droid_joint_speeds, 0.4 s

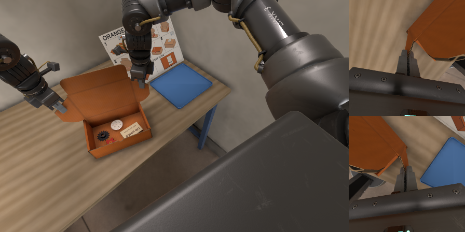R joints 105 22 -119 89 -61 10 -75, 600 -191 204, 11 6 -99, 79 -62 5, 2. L joints 101 8 -118 69 -62 17 -94, 643 110 203, 9 -8 -99, -92 -38 -5, 2. Torso joints 804. Base. Camera 111 -38 689, 49 -30 -82, -53 -85 0

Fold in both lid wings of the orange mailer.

[-0.09, -0.03, 0.21, 0.11, -0.20, -0.20, 1.20, 0.97, -0.09, 0.03, 0.27, 0.16, -0.22, -0.31, 1.16, 0.97, 0.000, 0.000, 0.000, 0.000]
